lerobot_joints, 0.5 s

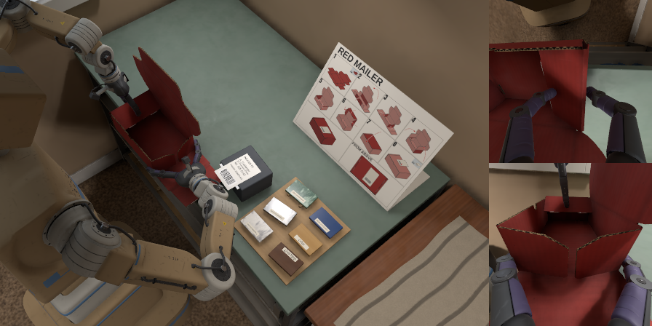R joints 42 40 -63 92 -28 21 130, 411 -44 780, 16 96 -24, 99 -17 0, 126, tips 0 -84 139, 0 85 140. L joints 107 27 -104 104 -69 4 71, 428 158 827, 14 -16 -98, 13 98 -14, 45, tips 0 31 146, 0 -31 147. Torso joints 385. Base. Camera -7 -754 1985, 39 37 -84, 69 -73 0
{"right_j1.pos": 41.8, "right_j2.pos": 39.8, "right_j3.pos": -62.7, "right_j4.pos": 92.3, "right_j5.pos": -28.0, "right_j6.pos": 20.9, "right_j7.pos": 129.8, "right_grip.pos": 100, "right_thumb_x.pos": 0.0, "right_thumb_y.pos": -84.4, "right_thumb_z.pos": 139.1, "right_index_x.pos": 0.0, "right_index_y.pos": 84.6, "right_index_z.pos": 139.5, "left_j1.pos": 107.5, "left_j2.pos": 27.1, "left_j3.pos": -103.8, "left_j4.pos": 104.3, "left_j5.pos": -68.8, "left_j6.pos": 4.2, "left_j7.pos": 71.2, "left_grip.pos": 36, "left_thumb_x.pos": 0.0, "left_thumb_y.pos": 31.2, "left_thumb_z.pos": 145.7, "left_index_x.pos": 0.0, "left_index_y.pos": -30.6, "left_index_z.pos": 146.5, "t1.pos": 385.0, "forward.pos": 0.0, "left.pos": 0.0, "turn_left.pos": 0.0}

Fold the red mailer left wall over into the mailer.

{"right_j1.pos": 41.8, "right_j2.pos": 39.5, "right_j3.pos": -62.9, "right_j4.pos": 91.8, "right_j5.pos": -28.0, "right_j6.pos": 21.1, "right_j7.pos": 129.5, "right_grip.pos": 100, "right_thumb_x.pos": 0.0, "right_thumb_y.pos": -84.7, "right_thumb_z.pos": 139.2, "right_index_x.pos": 0.0, "right_index_y.pos": 82.8, "right_index_z.pos": 140.6, "left_j1.pos": 108.1, "left_j2.pos": 18.3, "left_j3.pos": -111.4, "left_j4.pos": 101.0, "left_j5.pos": -68.7, "left_j6.pos": 1.6, "left_j7.pos": 74.9, "left_grip.pos": 0, "left_thumb_x.pos": 0.0, "left_thumb_y.pos": -6.0, "left_thumb_z.pos": 130.6, "left_index_x.pos": 0.0, "left_index_y.pos": 16.1, "left_index_z.pos": 126.2, "t1.pos": 386.7, "forward.pos": 0.0, "left.pos": 0.0, "turn_left.pos": 0.0}
